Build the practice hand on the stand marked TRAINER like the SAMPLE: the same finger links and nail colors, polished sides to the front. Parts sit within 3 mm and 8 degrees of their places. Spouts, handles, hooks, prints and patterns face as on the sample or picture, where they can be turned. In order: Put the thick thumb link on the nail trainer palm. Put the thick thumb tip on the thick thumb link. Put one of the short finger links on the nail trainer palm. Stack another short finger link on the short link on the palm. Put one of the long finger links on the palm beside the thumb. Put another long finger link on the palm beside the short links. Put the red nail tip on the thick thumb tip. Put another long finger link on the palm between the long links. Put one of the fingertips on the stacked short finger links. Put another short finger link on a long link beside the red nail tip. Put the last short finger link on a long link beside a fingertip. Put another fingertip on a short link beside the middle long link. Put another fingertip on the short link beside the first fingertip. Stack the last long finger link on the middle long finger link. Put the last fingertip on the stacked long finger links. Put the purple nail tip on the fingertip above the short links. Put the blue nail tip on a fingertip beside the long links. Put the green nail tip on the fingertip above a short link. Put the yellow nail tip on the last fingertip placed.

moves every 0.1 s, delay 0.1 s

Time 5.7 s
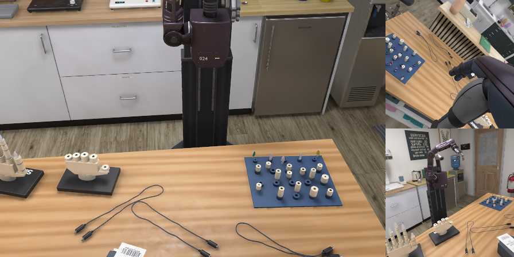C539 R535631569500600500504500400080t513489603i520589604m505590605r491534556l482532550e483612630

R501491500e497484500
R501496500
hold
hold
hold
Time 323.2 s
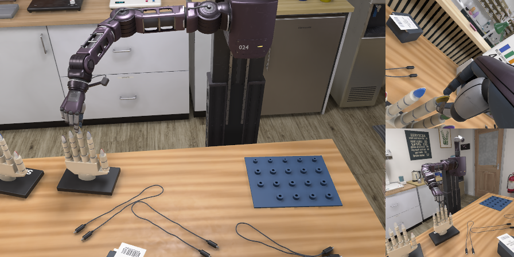C539 R409691485491598483490482402012t512522605i513556606m505536558r492535551l482534546e438644577

R518463516t500491500i500509500m500500502
R525469523r500500502
R527476525i500499500m500501501l500500501
R524481522r500500502
R518487516
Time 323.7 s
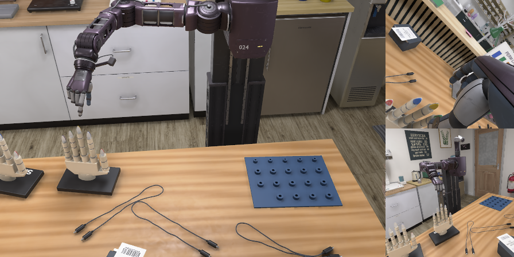C539 R416676493491598483490482402042t513502604i513577605m505536562r492534553l482533549e438638588

R513491510
R507496505r500499501
R504498502
hold
hold
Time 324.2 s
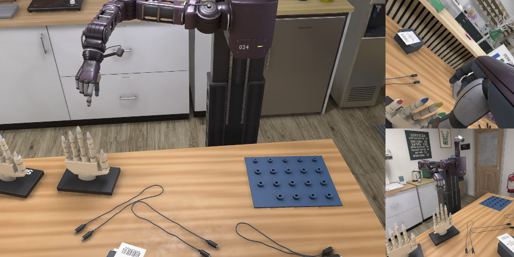C539 R421672498491598483490482402042t513502604i513576605m505537562r492534555l482533550e438636594

hold
hold
hold
hold
hold
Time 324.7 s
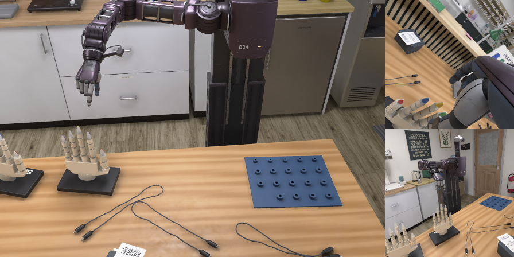C539 R421672498491598483490482402042t513502604i513576605m505537562r492534555l482533550e438636594

hold
hold
hold
hold
hold
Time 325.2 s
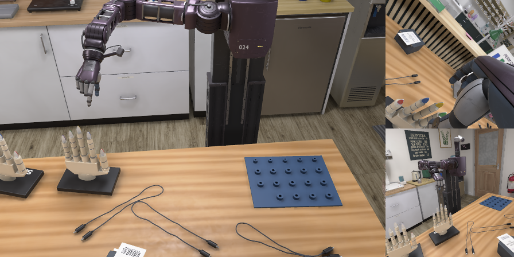C539 R421672498491598483490482402042t513502604i513576605m505537562r492534555l482533550e438636594

done
